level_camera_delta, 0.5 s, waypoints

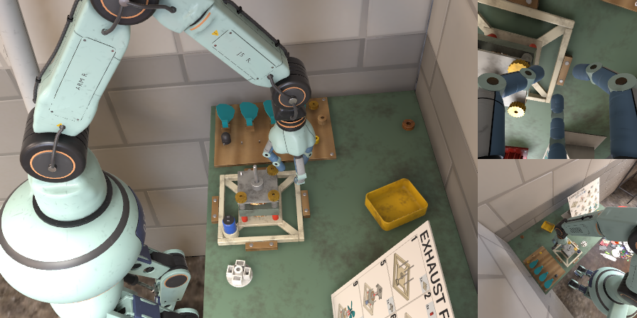R 23 940 748, 1 100 0, 96 -1 -27, 41, tips 0 -26 146, 25 15 147, -25 15 147. Base. Camera 1035, -8 77 64, 99 10 0

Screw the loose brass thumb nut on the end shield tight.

R464500487500500500504t500494501i500500500m499501500 B500500500
